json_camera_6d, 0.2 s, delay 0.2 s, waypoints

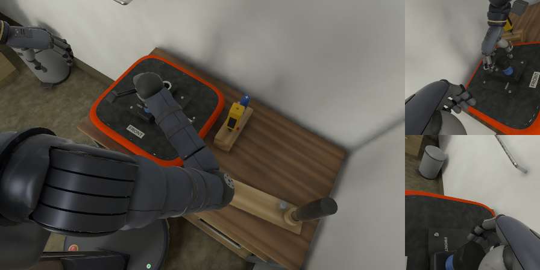R -198 -127 852, -5 43 90, -36 -85 38, 55, tips 15 11 124, 24 82 126, 6 82 125, -10 40 62, -22 40 56. L -439 -211 737, 4 39 92, -93 35 -11, 61, tips 15 -9 125, 21 -85 126, 4 -85 125, -12 -86 122, -27 -88 109. Base. Camera 902, 6 -43 -90
{"right": {"position": [-0.198, -0.127, 0.852], "rotation": [-0.931, 0.306, -0.197, -0.361, -0.851, 0.382], "gripper": 0.055, "thumb": [0.015, 0.011, 0.124], "index": [0.024, 0.082, 0.126], "middle": [0.006, 0.082, 0.125], "ring": [-0.010, 0.040, 0.062], "little": [-0.022, 0.040, 0.056]}, "left": {"position": [-0.439, -0.211, 0.737], "rotation": [0.369, 0.851, -0.374, -0.929, 0.353, -0.112], "gripper": 0.061, "thumb": [0.015, -0.009, 0.125], "index": [0.021, -0.085, 0.126], "middle": [0.004, -0.085, 0.125], "ring": [-0.012, -0.086, 0.122], "little": [-0.027, -0.088, 0.109]}, "base": [0.000, 0.000, 0.000]}

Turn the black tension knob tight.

{"right": {"position": [-0.196, -0.128, 0.852], "rotation": [-0.672, 0.652, -0.351, -0.738, -0.628, 0.246], "gripper": 0.055, "thumb": [0.015, 0.012, 0.124], "index": [0.024, 0.082, 0.126], "middle": [0.006, 0.081, 0.125], "ring": [-0.010, 0.040, 0.064], "little": [-0.021, 0.040, 0.058]}, "left": {"position": [-0.438, -0.212, 0.738], "rotation": [0.380, 0.846, -0.375, -0.925, 0.361, -0.122], "gripper": 0.061, "thumb": [0.015, -0.009, 0.125], "index": [0.021, -0.086, 0.126], "middle": [0.004, -0.085, 0.125], "ring": [-0.012, -0.086, 0.122], "little": [-0.027, -0.088, 0.109]}, "base": [0.000, 0.000, 0.000]}
